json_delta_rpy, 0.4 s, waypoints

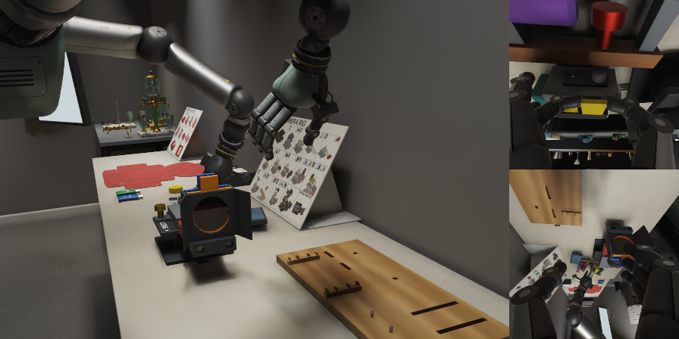R 456 -355 278, 0 47 -88, -100 0 0, 80, tips 0 -50 145, 23 48 147, 0 48 147, -23 48 146. L 489 127 44, -44 17 -88, -41 -91 2, 30, tips 0 24 129, 23 -85 141, 0 -23 130, -23 -86 141. Base. Camera -4 -1038 406, 48 85 -21, 86 -50 -5

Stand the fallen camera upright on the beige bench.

{"right": {"position": {"x": 0.2, "y": 0.2, "z": 0.1}, "rotation": {"roll": -0.4, "pitch": 0.0, "yaw": -0.1}, "grip": 0.64, "thumb": {"thumb_x": 0.0, "thumb_y": 0.2, "thumb_z": -0.1}, "index": {"index_x": 0.0, "index_y": -0.8, "index_z": 0.1}, "middle": {"middle_x": 0.0, "middle_y": 0.3, "middle_z": -0.1}, "ring": {"ring_x": 0.0, "ring_y": -0.7, "ring_z": 0.3}}, "left": {"position": {"x": -2.6, "y": 1.2, "z": 0.3}, "rotation": {"roll": -0.1, "pitch": -0.2, "yaw": 0.0}, "grip": 0.11, "thumb": {"thumb_x": 0.0, "thumb_y": -3.8, "thumb_z": -1.3}, "index": {"index_x": 0.0, "index_y": -0.3, "index_z": -0.2}, "middle": {"middle_x": 0.0, "middle_y": 5.1, "middle_z": -1.8}, "ring": {"ring_x": 0.0, "ring_y": 0.5, "ring_z": 0.3}}, "base": {"forward": 0.4, "left": 0.1, "turn_left": 0.0}}
